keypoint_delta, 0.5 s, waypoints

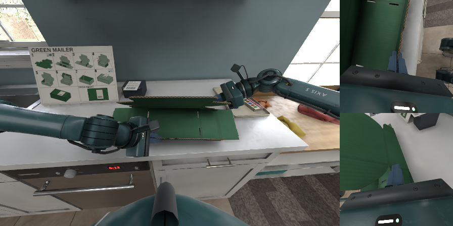R 145 265 381, -86 50 11, 12 -1 99, 0. L -42 339 260, 50 73 47, -2 55 -83, 3. Base. Head -2 40. Camera 1296, 0 64 77, 100 0 0

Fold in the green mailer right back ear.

R501512578500500493501501502 L501507507496502498497508491 B500500500 E501500
